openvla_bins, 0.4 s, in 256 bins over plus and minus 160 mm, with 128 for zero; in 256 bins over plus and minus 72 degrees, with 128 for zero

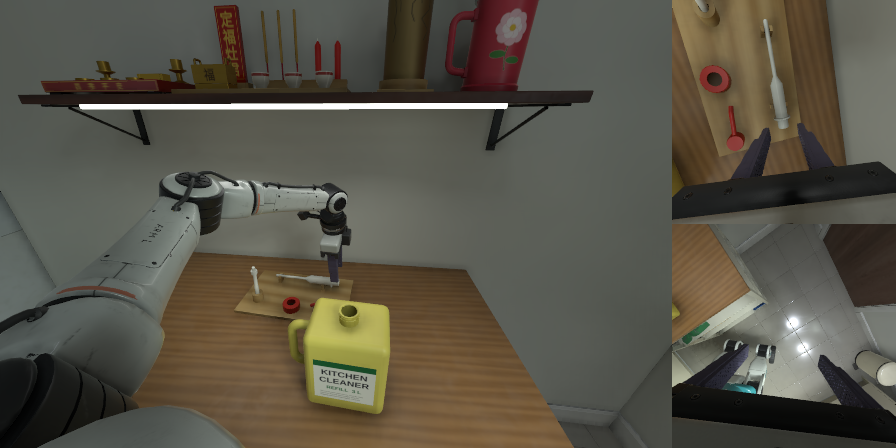R 415 192 9, 0 91 42, 68 30 -66, 128. L 1 142 761, 4 79 62, 19 -61 77, 50. Base. Head 47 25. Camera 1330, 0 -91 -42

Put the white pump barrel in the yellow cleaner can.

128 128 128 128 128 128 255 128 132 130 128 127 127 99 128 128 128 128 128
